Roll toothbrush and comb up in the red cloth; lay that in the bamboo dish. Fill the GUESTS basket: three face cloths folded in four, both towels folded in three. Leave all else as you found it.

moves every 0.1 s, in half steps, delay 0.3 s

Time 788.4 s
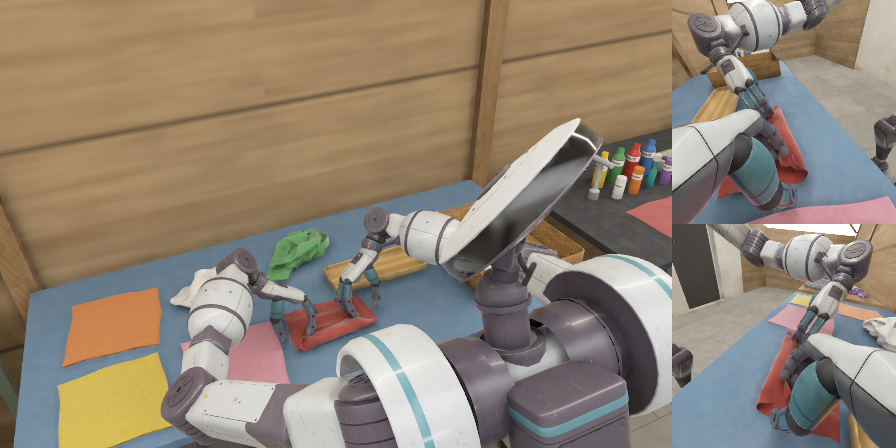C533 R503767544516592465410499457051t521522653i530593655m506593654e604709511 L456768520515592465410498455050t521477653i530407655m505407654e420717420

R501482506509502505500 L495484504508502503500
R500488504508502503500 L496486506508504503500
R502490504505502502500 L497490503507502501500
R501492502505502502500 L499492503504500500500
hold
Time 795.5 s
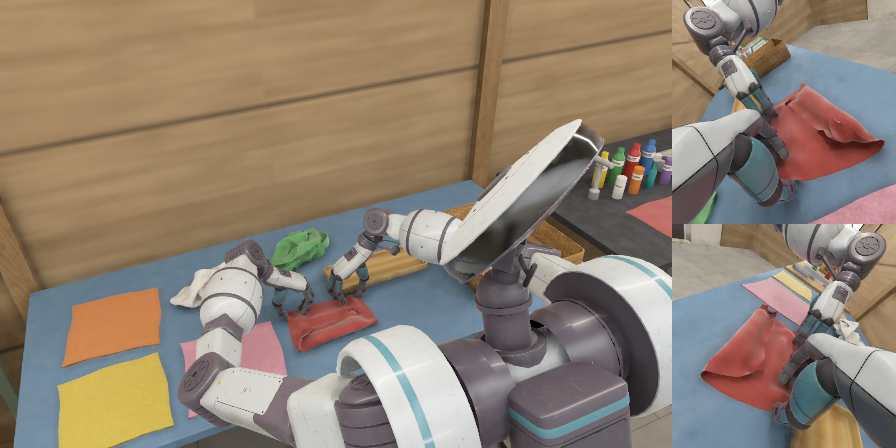C533 R493772563501600500407501464031t522531653i530582655m506585655e606709511 L452773546499600500409499459035t522470653i529415654m506415654e426717428

R497512499t500505500i500494500m500494500 L505512502t500496500m500504501
R497512497t500505500i500494500m500494500 L505512502t500495500i500502501m500505500
R495514498t500505500i500494500m500494500 L505512502t500495500i500503501m500505500
R495514498t500505500i500494500m500494500 L505512502t500495500i500503501m500505500
Rt500505500i500494500m500494500 L503512503t500495500i500503501m500505500
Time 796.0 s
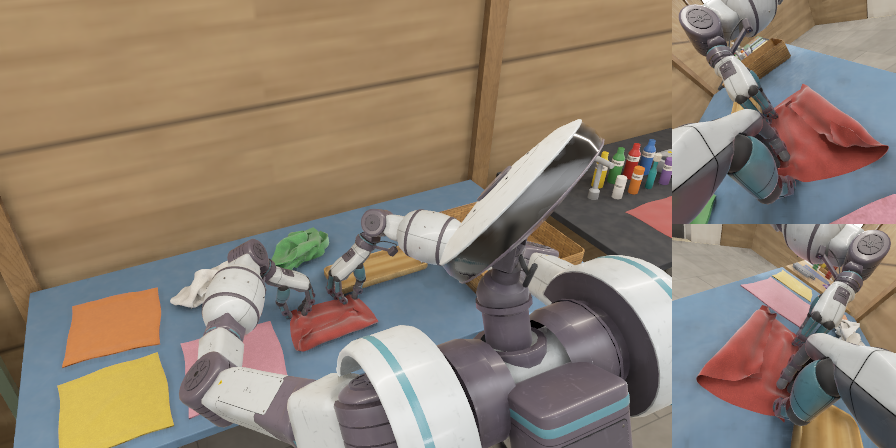C533 R492772562502600501407502464015t522538654i529573655m506576655e604709511 L454773547498600500409498459023t522465653i530420654m506422654e427717429

Rt500505500i501494500m500494500 Lt500495500i500504500m500505500
R503514501t499506500m500494500 Lt500495500i500504500m500505500
Rt499506499i500499499m500494499 Lt500495500i500505500m500505500
Rt499505499m500494499 Lt500495500m500505500
Rt501514495i499488496m500495497 Lt500495500i501500500m500505500
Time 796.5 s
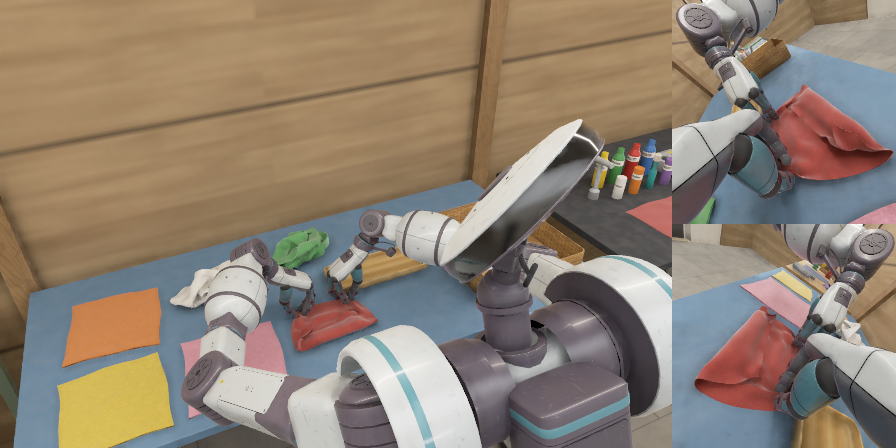C533 R490772561502600501407502464000t522545654i530564655m506567655e604709511 L455773547498600500409498459009t522458654i529426654m506430654e428717430

Rt503525490i499479492m500493495 Lt500494500m500505500
Rt505534484i498473488m501490493 Lt500494500m500505500
Rm501491495 Lt499493499
L497514499t500491497i499506498m500504498
Rt505534485 Lt501478491i499515495m501508495
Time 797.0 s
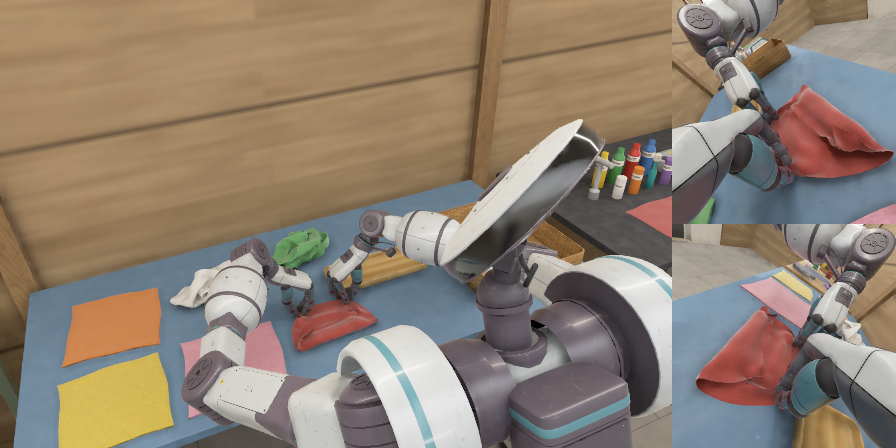C533 R490772561502600501407502464000t520547653i527562655m506561653e604710511 L455773547498600500409498459000t522452654i530427655m506436655e428717430

Lt503466485i499522492m501512494
Lt504464483i499523491m502513493
L497512499
R501514502
hold
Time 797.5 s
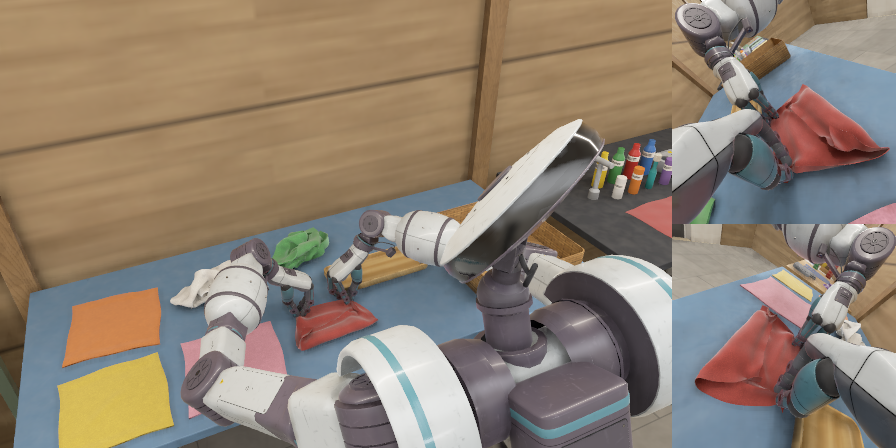C533 R490772561502600501407502464000t521548653i531562655m506561653e604709511 L455773547498600500409498459000t523449654i530430654m505438655e427717430

hold
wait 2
R502508499503500501500 L499506498503500501500
R504502498505502502500 L500500496505500502500
R505494496508502503500 L499492494507500501500
R506484493511500506500 L501482493510500502500
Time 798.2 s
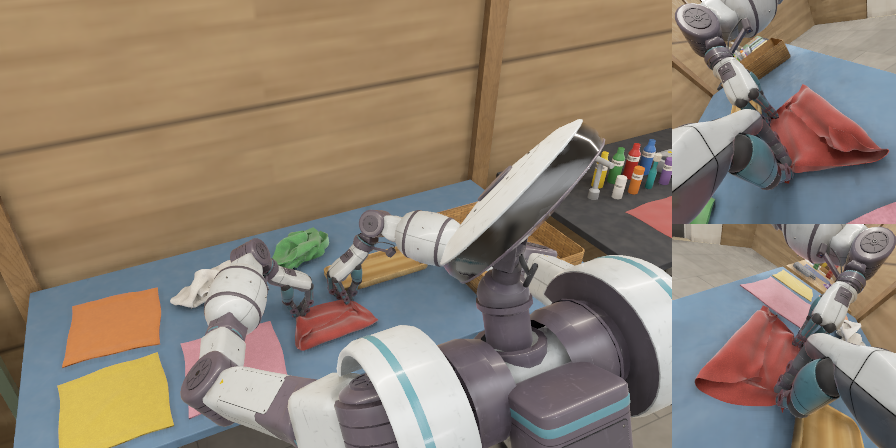C533 R490772561502600501407502464000t521548653i531562655m506561653e603709511 L455773547498600500409498459000t523449654i529431654m508437655e427717429

R506476493511500506500 L502476490511500504500
R505474491510500507500 L504476489511500504500
R505478491510500507500 L502480490510500502500
R503484492509500505500 L503484492510500502500
R502488495506500504500 L502488495507500501500
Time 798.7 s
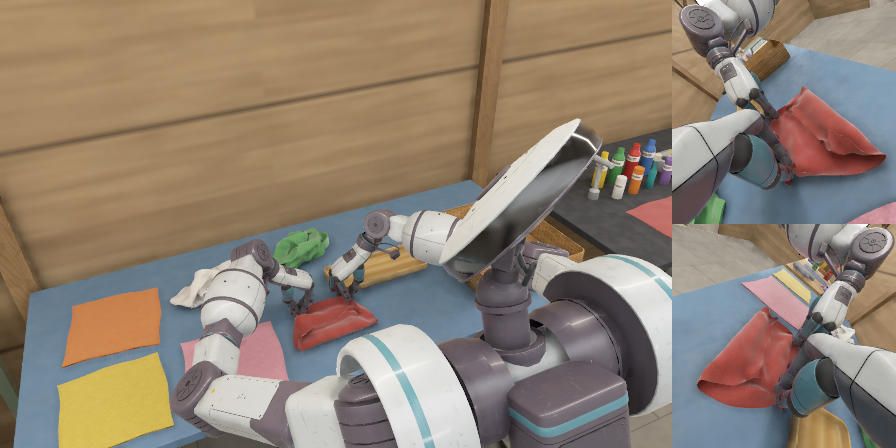C533 R491768560498599510406501465000t521549653i531562655m506561653e611710511 L455769546495600508409499459000t523449654i529431654m508437655e424718424

R503492497503500503500 L500492496504502500500
R501496497 L499496498
R500500500 L500500500502500499500
R500502500500500500500
R500502500
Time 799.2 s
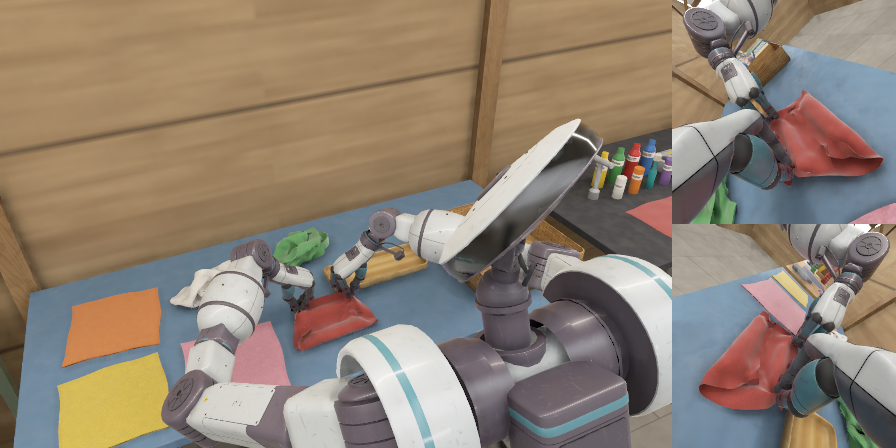C533 R492764559494599516406500465000t521549653i531562655m506561653e617710510 L456765544493599515409500460000t523449654i529431654m508437655e421718419

hold
hold
hold
hold
hold
hold
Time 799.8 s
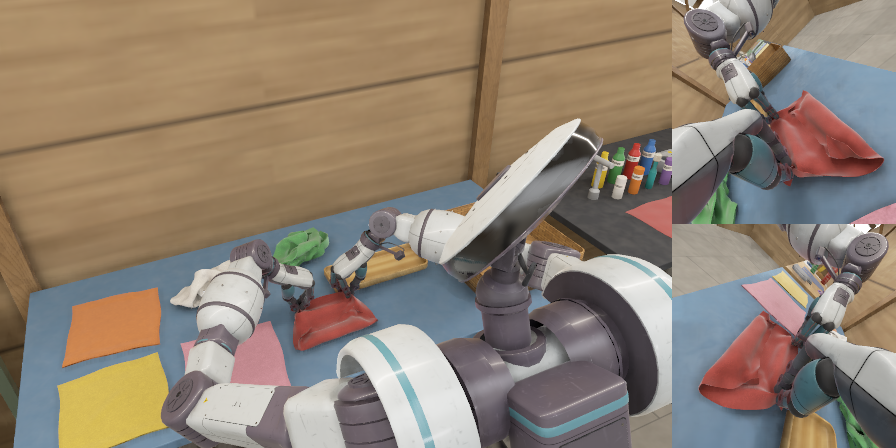C533 R492764559494599516407500465000t521549653i531562655m506561653e617710510 L456765545494599516409501459000t523449654i529431654m508437655e420719418

hold
hold
hold
hold
hold
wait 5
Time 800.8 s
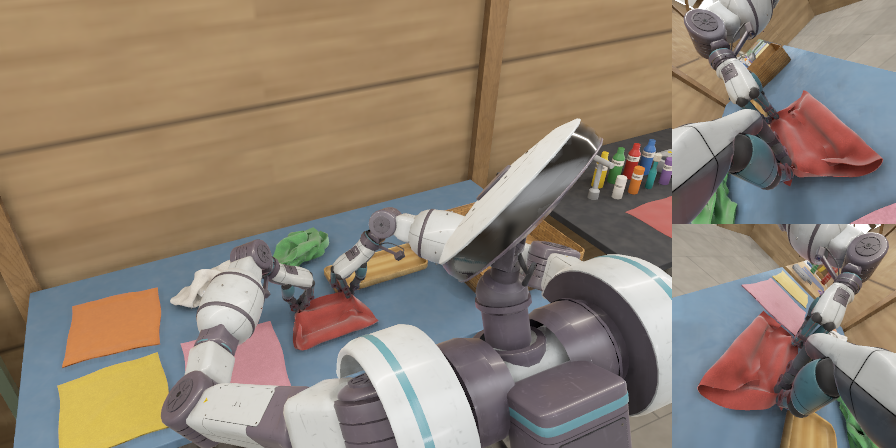C533 R492764559494599516407500465000t521549653i531562655m506561653e617710510 L456765545494599516409501459000t523449654i529431654m508438655e420719418

hold
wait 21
R502494495503500501500 L502492495503500501500
R502486490508500503500 L504484489506500504500
R505480487511500504500 L506478484509500505500
R508478483511498504500 L509476481511500504500
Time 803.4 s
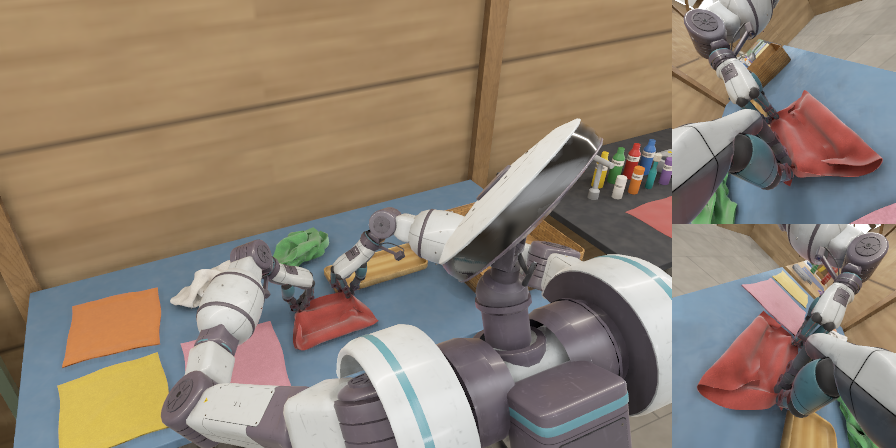C533 R492764559494598516407500464000t521549653i531562655m506561653e617710510 L456765544494599516409501459000t524449654i529431654m508438655e421719418

R508476479511498506500 L509476476513500505500
R510476478513498505500e538492496 L510476474513500505500
R511480475513498505500e538492496 L512476473513500505500
R510480474513498505500 L514478472513500505500
R510484474511498506500 L513482470511500506500
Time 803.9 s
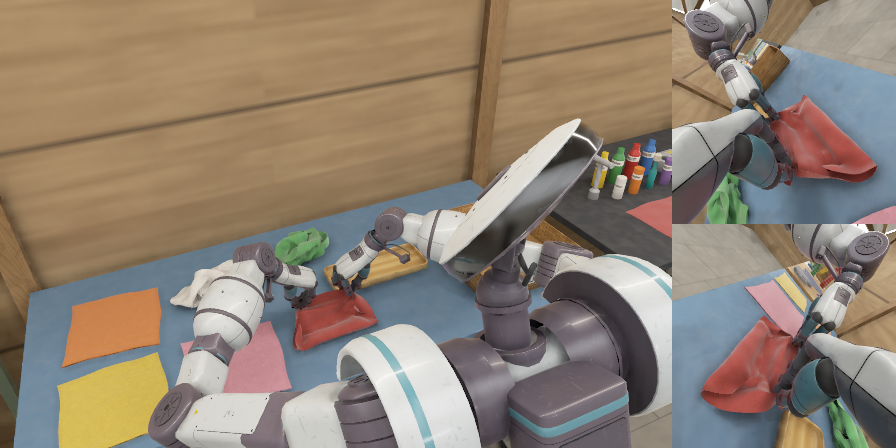C533 R493758555489596526407499463000t521549653i531562655m506561653e624709509 L458758540489596526409500459000t524449654i529431654m508438654e416719411

R511484475511498504500 L511480471511500504500e482494464
R510488474511498504500 L513482470511500504500
R512488473512498503500 L513484470512500503500
R513490470512498503500 L514488468512500503500
R513490470511498504500 L513490466512500503500
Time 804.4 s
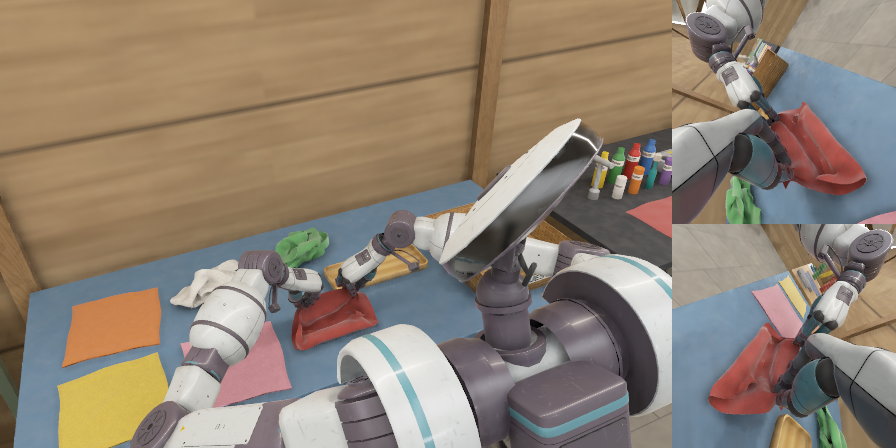C533 R496753548484592537408500462000t521549653i531562655m506561653e633708508 L461752533484592536409500459000t524449654i529431654m508438654e411719401

R513498470511498504500 L513494466512498503500
R512502468513498505500 L515502465512498503500
R514504468513498505500 L515506465513500505500
R514508468512498503500 L515508465513500505500
R512510468513498505500 L515512465513500505500
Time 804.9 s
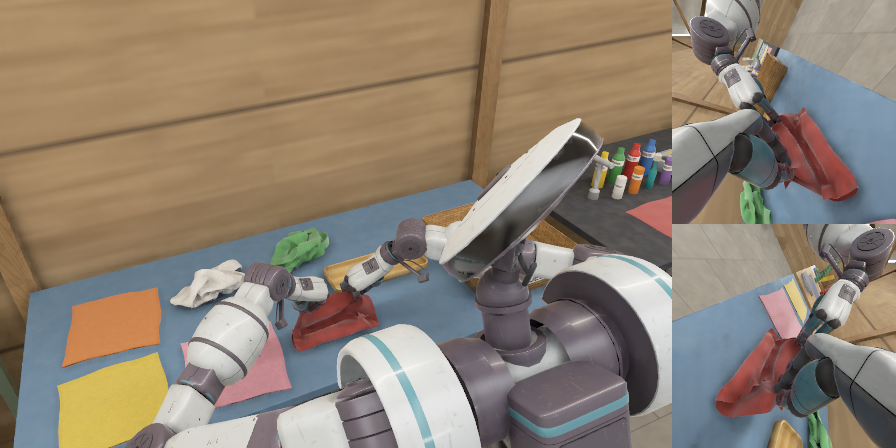C533 R499751541480586547408501460000t521549653i531562655m506561653e641709505 L465749524480586547409502458000t524449654i529431654m508438654e408720389

R513512470513498505500 L514514468513500505500
R513514470515500504500 L512516468513498505500
R511518471515500504500 L513518470513498505500
R512522473513498505500 L514524472515500504500
R512522477513498505500 L510526474515500504500
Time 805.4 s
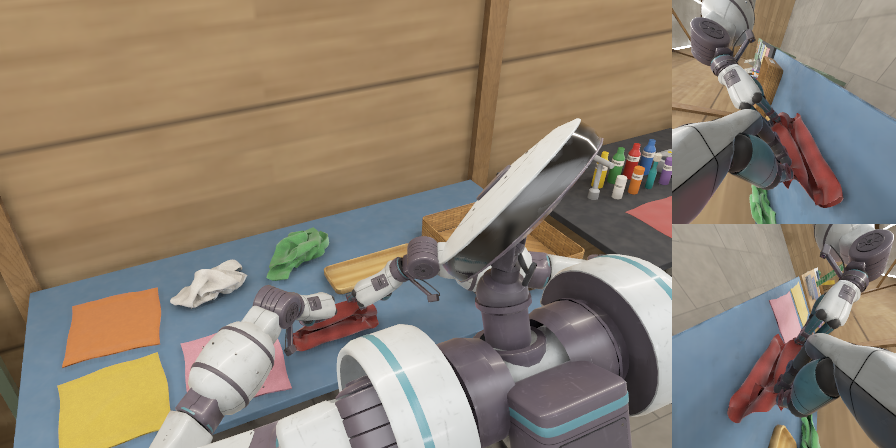C533 R503752532476578557409502459000t521549653i531562655m506561653e649712499 L468752515476578557409503458000t524449654i529431654m508438654e407723376

R509526481512500503500 L510528478512498503500
R506524484512500503500 L508526483511498504500
R504520489510498502500 L506520489508500503500
R504514494505498502500 L503514492505500502500
R501508497503500501500
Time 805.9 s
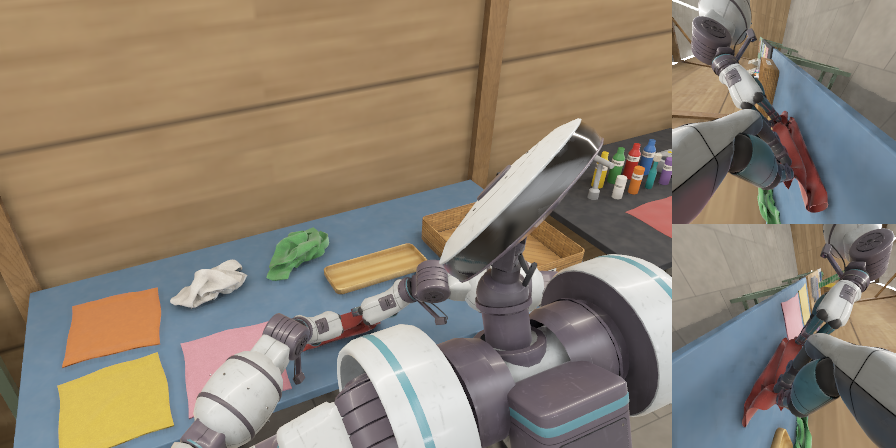C533 R505758526472570566409503458000t521550653i531562655m506561653e655718493 L471758508472570566410505457000t524449654i529431654m508438654e409727364

hold
L500500500
hold
hold
hold
hold
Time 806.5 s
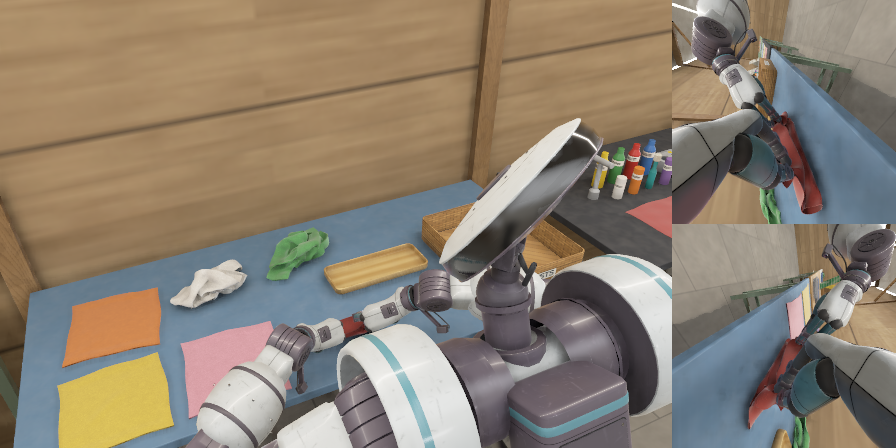C533 R506761525471567569409504458000t521550653i531562655m506561653e657721490 L472761507471567568410505457000t524449654i529431654m508438654e411729360

hold
hold
hold
hold
hold
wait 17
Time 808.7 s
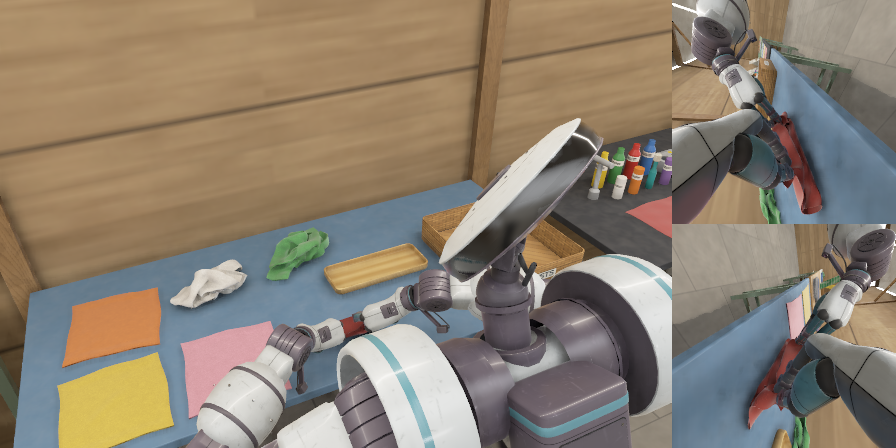C533 R506761525471567569409504458000t521550653i531562655m506561653e657721490 L472761507471567568410505457000t524449654i529431654m508439654e411729360

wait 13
R502502495 L500504496503500501500
R504504489503500501500 L503506492505500502500
R505508487505500502500 L507510486505500502500
R507510486505500502500 L508510483505500502500
R508512483505502502500 L506514484505500502500
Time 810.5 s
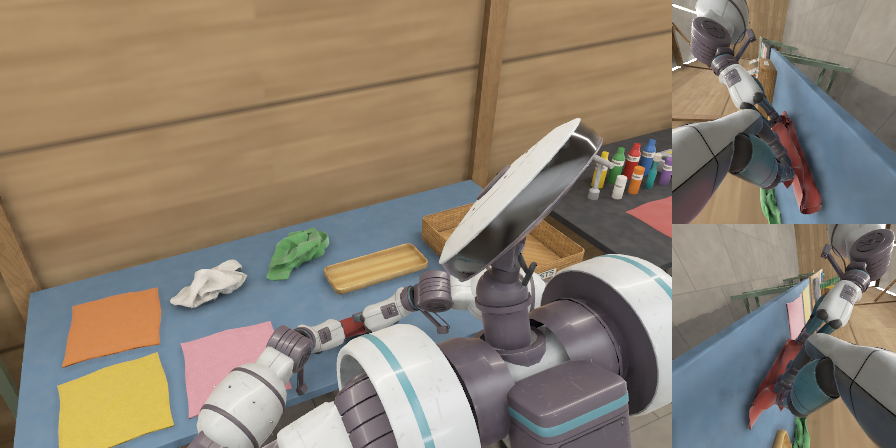C533 R506761525471567569409504458000t521550653i531562655m506561653e657721490 L472761507471566569410505457000t525449654i529431654m508439654e411729360

R508514483506502504500 L506516484506500504500
R508516483506500504500 L507516486508500503500
R506516484508500503500 L507516486508500503500
R505516487508500503500 L507520486505500502500
R505518487505500502500 L505520487505500502500
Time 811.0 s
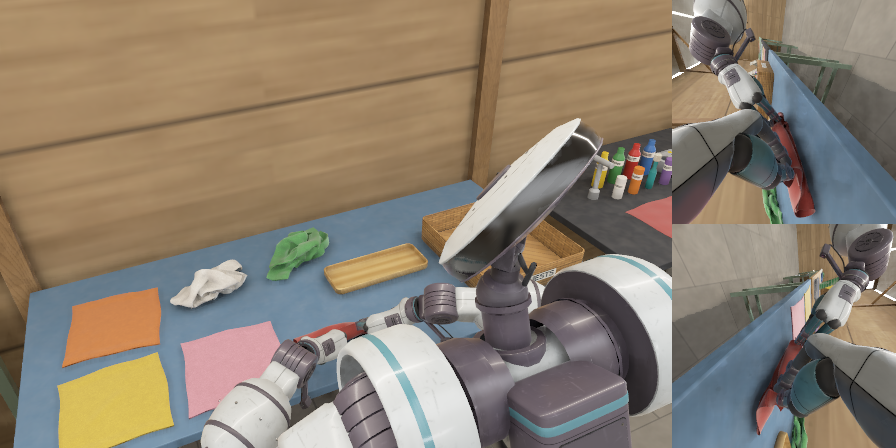C533 R508764521470562572409504458000t521550653i531562655m506561653e659725485 L474765502469562572410505457000t525449654i529431654m508439654e413732354

R506516489505500502500 L504518489506500504500
R504516489505500502500 L503518492505500502500
R503514492505500502500 L502514495505500502500
R502510495 L500510496
hold
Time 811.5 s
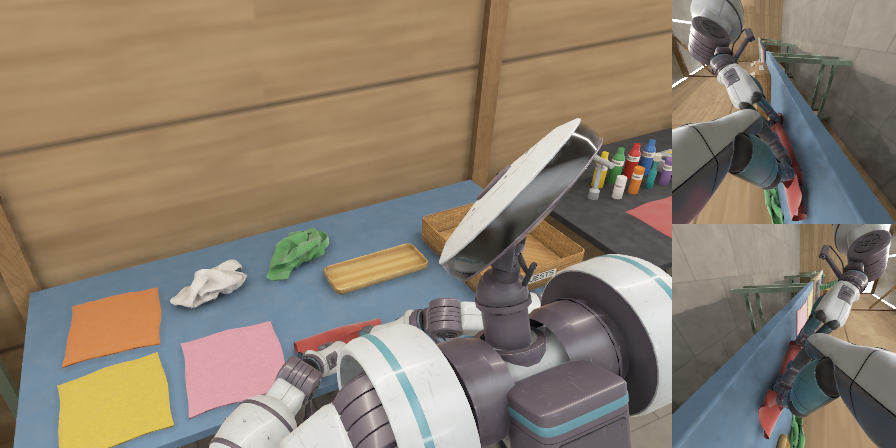C533 R509768517468557575409504458000t521550653i531562655m506561653e662729479 L475769499468557576410506458000t525449654i529431654m508439653e417735348

L500502500
hold
L500500500
hold
hold
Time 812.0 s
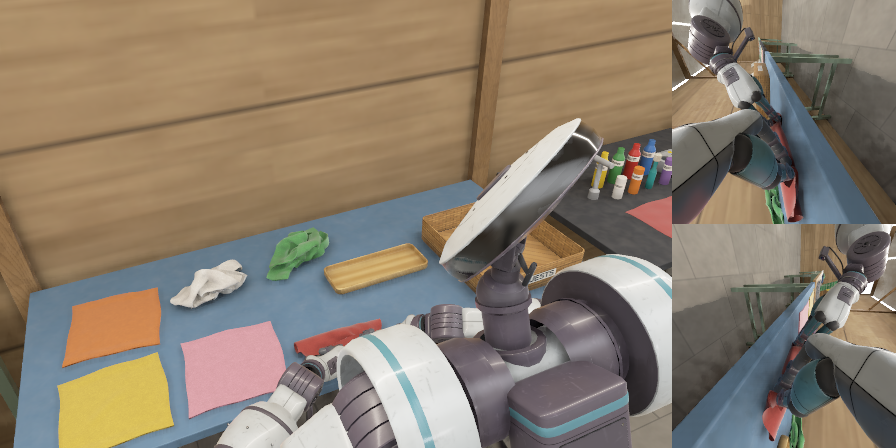C533 R510770516468556576409504458000t521550653i531562655m506561653e663731477 L476771499468556577410506458000t525449654i529431654m508440653e419737346

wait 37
R502502499505500502500 L500500500503500501500
R501502497509500505500 L501502497508500503500
R501504497513502505500 L502504495514500507500
R503504497518502505500 L502504495518500507500
R502506495519500509500 L502504495519500509500
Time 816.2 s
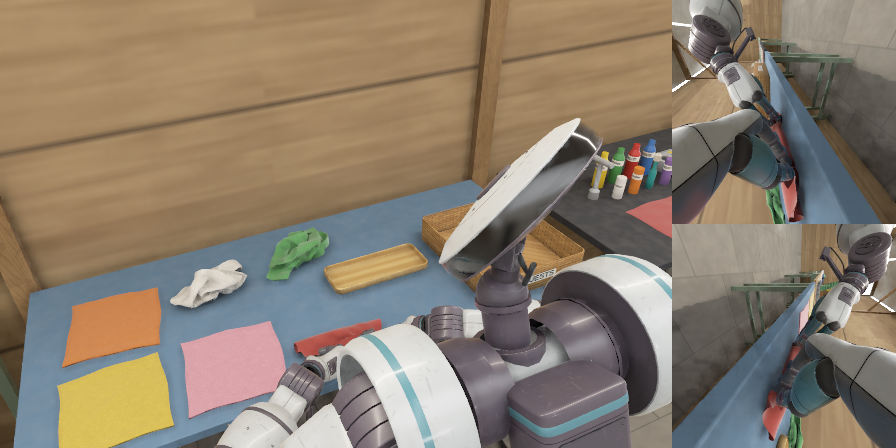C533 R510770516467554578409504458000t521550653i531562655m506561653e663732476 L476771499467554578410506458000t525449654i528431654m508440653e419737345

R502504495522500510500 L500504496522500510500
R502506495522500510500 L500506496521500508500
R502506495522500510500 L501506497521500508500
R500504496522500510500 L501504497522498510500
R500506496522502510500 L503506497522498510500
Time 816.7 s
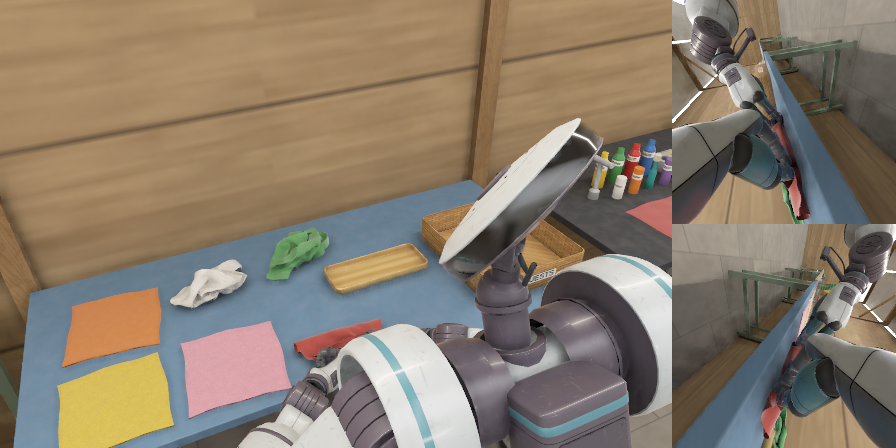C533 R510770515464538585409505459000t521550653i531562655m506561653e665739466 L476771498464537586409507459000t525449654i528431654m508440653e427743338

R501506497521502508500 L501506497519500509500
R502506495518500507500 L500504496518500507500
R501504497516500506500 L500504496514498507500
R501504497512502503500 L501504497511498506500
hold
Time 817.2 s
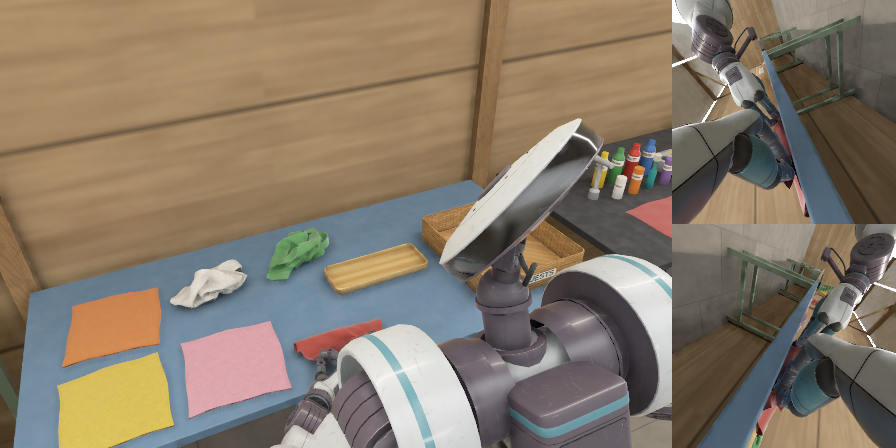C533 R510771515462518591408505460000t521550653i531562655m506561653e664749449 L476772497462518591408507461000t525449654i528431654m508440653e439750330

R500502500503500501500
R500500500501500502500
R500500500
hold
hold
